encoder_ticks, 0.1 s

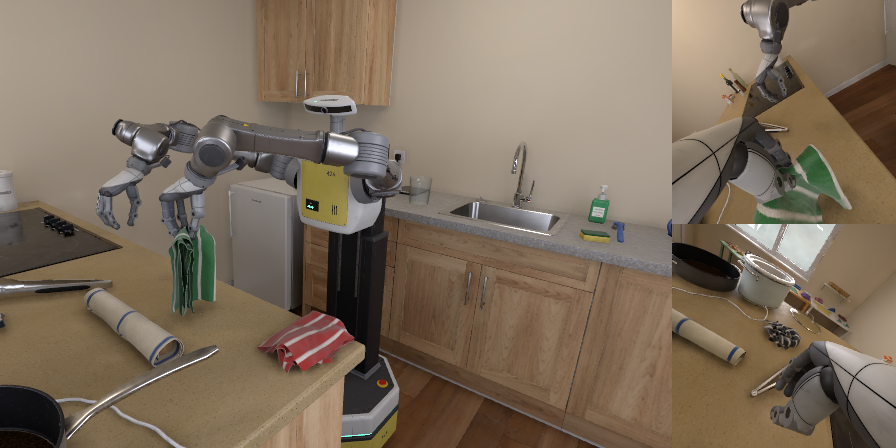R joints 95 59 -78 79 -101 67 -130, 749 -198 1075, 1 5 -100, 100 -9 1, 21, tips 15 32 134, 25 70 135, 6 69 136, -12 70 131. L joints 101 48 -79 71 128 -66 -36, 741 98 1109, -1 0 -100, -22 98 0, 1, tips 17 -41 134, 25 -58 136, 7 -59 135, -11 -52 131. Torso joints 664. Base. Camera 1231 890 1400, -77 -58 -28, -61 79 4
3129,2724,1156,2947,894,2807,570,21,15,32,134,25,70,135,6,69,136,-12,70,131,3194,2596,1147,2858,3500,1300,1633,1,17,-41,134,25,-58,136,7,-59,135,-11,-52,131,664,0,0,2048

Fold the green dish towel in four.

3129,2724,1156,2947,894,2807,570,21,16,31,135,24,70,135,6,69,136,-12,70,131,3204,2631,1118,2903,3468,1355,1726,0,18,-55,129,23,-49,133,6,-54,133,-11,-53,131,664,0,0,2048
